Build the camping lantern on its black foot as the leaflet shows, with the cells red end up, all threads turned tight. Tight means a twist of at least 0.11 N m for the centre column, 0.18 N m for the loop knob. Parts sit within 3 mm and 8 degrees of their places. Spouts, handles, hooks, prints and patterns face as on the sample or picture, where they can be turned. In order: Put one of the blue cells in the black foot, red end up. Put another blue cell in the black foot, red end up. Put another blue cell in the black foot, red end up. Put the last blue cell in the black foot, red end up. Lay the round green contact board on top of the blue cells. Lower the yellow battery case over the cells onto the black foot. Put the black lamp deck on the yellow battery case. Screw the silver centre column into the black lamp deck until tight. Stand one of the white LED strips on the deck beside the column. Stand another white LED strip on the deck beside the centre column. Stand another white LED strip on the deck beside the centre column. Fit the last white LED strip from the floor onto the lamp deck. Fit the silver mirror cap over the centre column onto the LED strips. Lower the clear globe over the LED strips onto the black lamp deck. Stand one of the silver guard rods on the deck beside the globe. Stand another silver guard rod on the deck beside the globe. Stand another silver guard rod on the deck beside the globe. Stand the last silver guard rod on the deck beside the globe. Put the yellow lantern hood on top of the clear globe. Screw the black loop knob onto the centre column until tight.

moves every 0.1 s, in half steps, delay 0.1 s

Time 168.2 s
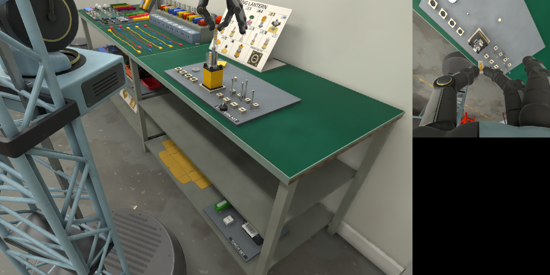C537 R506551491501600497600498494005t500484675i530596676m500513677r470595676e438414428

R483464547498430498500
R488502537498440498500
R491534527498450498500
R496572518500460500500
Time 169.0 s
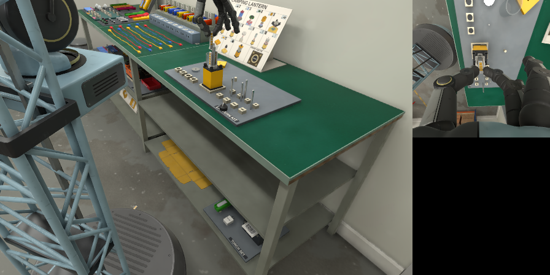C537 R503570500506600497585497553005t500484675i530596676m500513677r470595677e444420438

R502548496502498500500
R502532496
R500522496
hold
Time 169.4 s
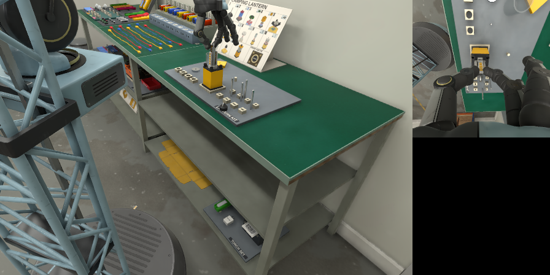C537 R503576500506600498585497553005t500484675i530596676m500513677r470595677e448422442

R500502500
R500500500
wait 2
R500502500
R500504500
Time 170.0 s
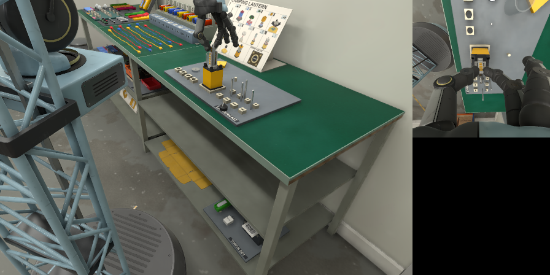C537 R503577500506600498585496553005t500484675i530596676m500513677r470595677e448423442

R500506500
R500508500500502500500
R500508500
R500508500
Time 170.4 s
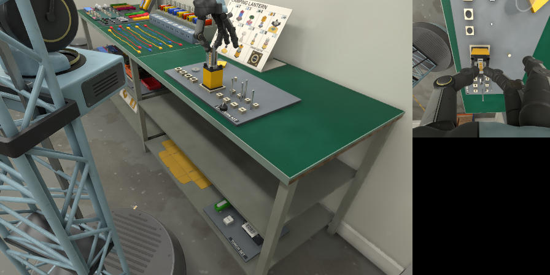C537 R503578500506600498585496552005t500484675i530596676m500513678r470595677e448423443

R500506500
hold
hold
R500508498
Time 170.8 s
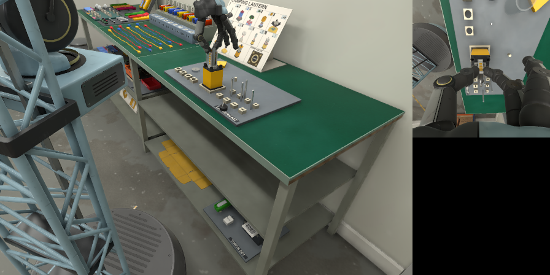C537 R503579500506600498585496552005t500484675i530596676m500513677r470595677e449424443

R500512498
R500516498502500500500
R500516500502502500500
R500514498
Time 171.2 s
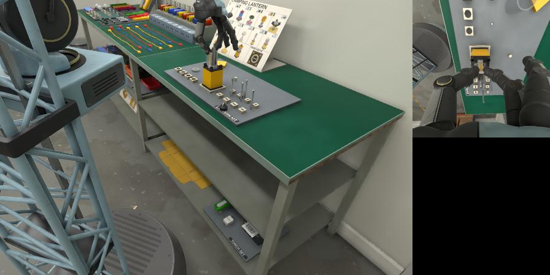C537 R503581500506600499585496552005t500485675i530596676m500513677r470595677e449424444

hold
R500504498
R500500500
hold
hold
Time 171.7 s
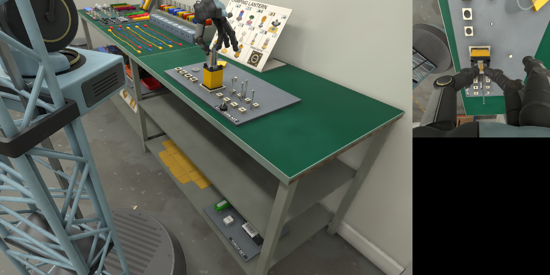C537 R503581499506600499586496551006t500484675i530595676m500514678r470595677e449424444

hold
Rt500512495i500499500m500479490
Rt500501500i500499500m500499500
Rt500499500i500501500m500501500
Ri500501500
Rt500499500
Rt500499500m500500499
Rt500495500i500502499m500504500r500502499
Rt500493500i500515492m500506500r500516491
Rt500493500i500520487m500506500r500519489
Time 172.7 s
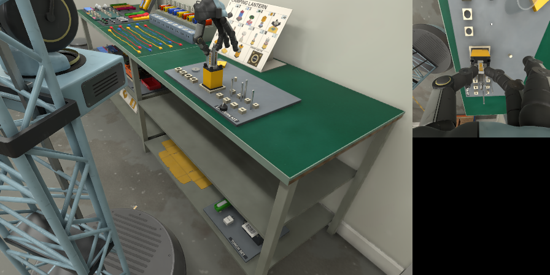C537 R503581500506600499586496551013t500481675i530597676m500517678r470596676e449424444

Rt500497501i500520487m500503500r500519488
Rt500500501i500515489r500515489
R500498500i500510492r500512491
hold
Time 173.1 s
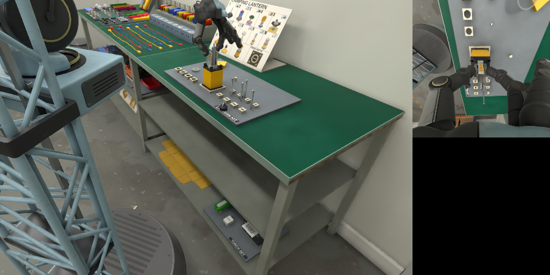C537 R503581500506600499586496551022t500476676i530621660m500521678r470618662e449424444

Ri500504497r500504496
R500494500r500501499
R500486500r500501499
R500478498
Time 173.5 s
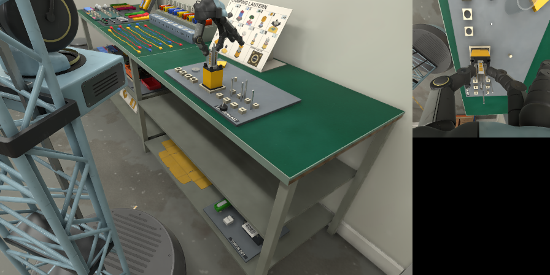C537 R503580500506600499586496551021t500477676i530624658m500521678r470624658e449424443

R500476498
R502482500
hold
R500498500
